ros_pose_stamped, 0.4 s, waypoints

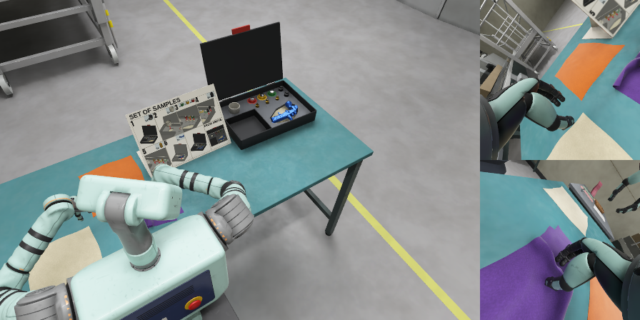R 450 -81 13, 0 0 -100, 4 100 0, 34, tips 12 16 105, 17 62 106, 4 63 105. L 479 142 147, 0 0 -100, -99 15 0, 32, tips 12 -18 104, 18 -62 105, 3 -62 105. Base. Camera -386 -8 1180, 57 -35 -75, -52 -85 0
right_pose: {position: {x: 0.4499, y: -0.0811, z: 0.0131}, orientation: {x: -0.021, y: -1.000, z: -0.001, w: 0.000}}
right_gripper: {position: 0.0339}
right_thumb: {thumb_x: 0.0124, thumb_y: 0.0157, thumb_z: 0.1047}
right_index: {index_x: 0.0175, index_y: 0.0618, index_z: 0.1057}
right_middle: {middle_x: 0.0036, middle_y: 0.0626, middle_z: 0.1054}
left_pose: {position: {x: 0.4789, y: 0.1424, z: 0.1473}, orientation: {x: -0.652, y: 0.758, z: 0.000, w: 0.002}}
left_gripper: {position: 0.0315}
left_thumb: {thumb_x: 0.0122, thumb_y: -0.0177, thumb_z: 0.1044}
left_index: {index_x: 0.0176, index_y: -0.0619, index_z: 0.1054}
left_middle: {middle_x: 0.0035, middle_y: -0.0618, middle_z: 0.1053}
base: {forward: 0.0000, left: 0.0000, turn_left: 0.000}

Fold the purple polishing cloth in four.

right_pose: {position: {x: 0.4496, y: -0.0816, z: 0.0123}, orientation: {x: -0.021, y: -1.000, z: -0.001, w: 0.001}}
right_gripper: {position: 0.0473}
right_thumb: {thumb_x: 0.0134, thumb_y: 0.0094, thumb_z: 0.1044}
right_index: {index_x: 0.0184, index_y: 0.0713, index_z: 0.1055}
right_middle: {middle_x: 0.0030, middle_y: 0.0712, middle_z: 0.1051}
left_pose: {position: {x: 0.4792, y: 0.1425, z: 0.1472}, orientation: {x: -0.652, y: 0.759, z: 0.000, w: 0.003}}
left_thumb: {thumb_x: 0.0123, thumb_y: -0.0179, thumb_z: 0.1045}
left_middle: {middle_x: 0.0035, middle_y: -0.0619, middle_z: 0.1053}
